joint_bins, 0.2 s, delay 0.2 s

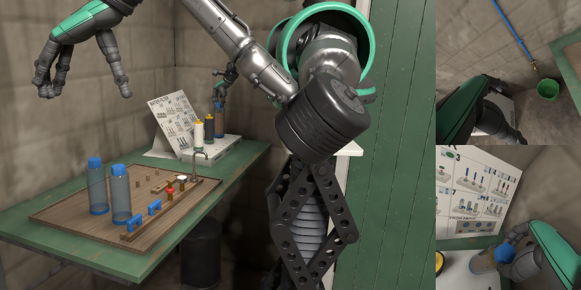R joints -1 48 50 70 31 -71 1, 296 -783 221, 0 0 -100, 63 -78 0, 34, tips 15 22 125, 24 71 126, 6 71 126, -10 40 66, -21 39 59. L joints 21 70 16 111 72 -96 15, 417 425 463, 0 0 -100, -100 0 0, 96, tips 15 12 123, 21 -106 124, 4 -106 125, -13 -107 122, -28 -104 102. Torso joints 432. Base. Camera 174 944 542, 7 -95 -30, -100 -8 1

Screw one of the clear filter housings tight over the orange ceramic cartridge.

132 124 121 136 100 122 171 46 129 137 125 127 124 127 128 124 127 128 128 127 129 127 126 128 128 128 128 128 128 128 255 128 128 128 128 128 128 128 128 128 128 128 128 128 128 128 128 128 128 128
